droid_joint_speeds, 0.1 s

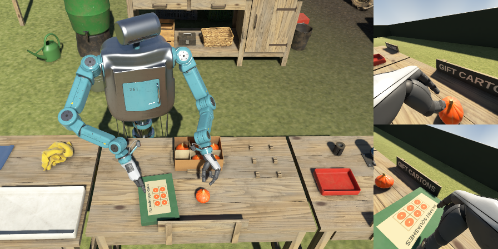R joints 66 32 -79 86 44 -48 67, 572 -85 117, -3 34 -94, 100 5 -2, 68, tips 15 -10 124, 15 103 125, 6 44 74. L joints 34 23 -30 83 3 -57 91, 638 231 108, 45 -42 -79, -68 -73 0, 10, tips 15 -29 124, 15 -65 126, 6 -43 74. Torso joints 368. Base. Camera 1596 -158 1468, -70 20 -69, 25 97 2

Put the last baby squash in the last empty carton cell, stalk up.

[-0.18, -0.10, 0.00, -0.58, -0.21, 0.26, -0.04, 0.29, 0.000, 0.000, 0.000, 0.000, 0.000, 0.000, 0.000, 0.000, 0.000, 0.00, 0.00, 0.00, 0.01, 0.00, -0.01, 0.00, 0.90, 0.000, 0.000, 0.000, 0.000, 0.000, 0.000, 0.000, 0.000, 0.000, 0.000, 0.000, 0.000, 0.00]
